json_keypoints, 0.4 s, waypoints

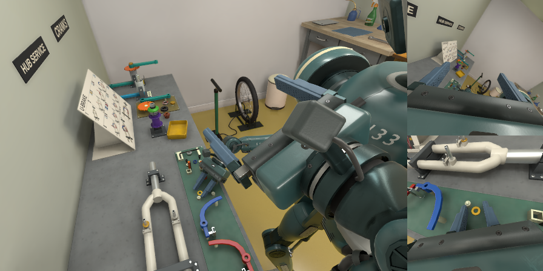R 421 -193 841, 62 49 -61, 62 -78 1, 35. L 338 69 1357, 38 -92 -7, -85 -37 38, 110. Base. Camera 403 309 1518, -1 -77 -63, -100 6 -5
{"right": {"points": [346.0, -252.6, 914.0, 403.9, -172.0, 841.1, 438.1, -214.9, 841.6]}, "left": {"points": [292.7, 180.2, 1365.8, 282.8, 45.1, 1382.3, 392.7, 93.5, 1332.6]}, "base": [0.0, 0.0, 0.000]}

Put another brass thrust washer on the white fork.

{"right": {"points": [346.0, -252.6, 912.0, 409.5, -179.0, 839.2, 432.5, -207.8, 839.5]}, "left": {"points": [293.1, 180.1, 1365.8, 283.2, 45.0, 1382.3, 393.1, 93.5, 1332.5]}, "base": [-0.1, -0.1, 0.000]}
